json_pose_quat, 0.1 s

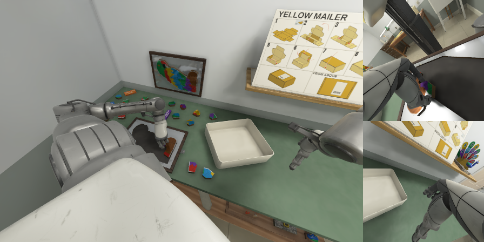R 561 -24 273, 0 0 -100, 100 0 0, 104, tips 9 -10 133, 25 112 135, 7 113 135, -11 113 131. L 298 462 32, 10 -6 -99, 53 85 0, 23, tips 14 -23 134, 17 -76 136, 7 -48 68, -11 -46 61. Base. Head 50 47. Camera 106 63 687, 44 52 -73, 77 -64 0
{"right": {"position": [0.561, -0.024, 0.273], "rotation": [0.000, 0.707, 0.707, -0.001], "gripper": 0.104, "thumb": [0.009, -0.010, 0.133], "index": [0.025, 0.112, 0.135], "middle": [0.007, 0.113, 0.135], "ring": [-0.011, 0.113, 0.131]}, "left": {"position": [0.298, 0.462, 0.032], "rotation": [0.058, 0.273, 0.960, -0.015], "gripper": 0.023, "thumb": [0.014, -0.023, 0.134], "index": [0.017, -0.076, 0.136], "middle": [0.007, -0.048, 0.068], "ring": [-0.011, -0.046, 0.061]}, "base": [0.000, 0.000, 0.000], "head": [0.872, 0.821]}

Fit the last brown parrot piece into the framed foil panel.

{"left": {"position": [0.299, 0.463, 0.029], "gripper": 0.008, "thumb": [0.015, -0.025, 0.134], "index": [0.017, -0.074, 0.136], "middle": [0.007, -0.048, 0.069], "ring": [-0.011, -0.047, 0.061]}}
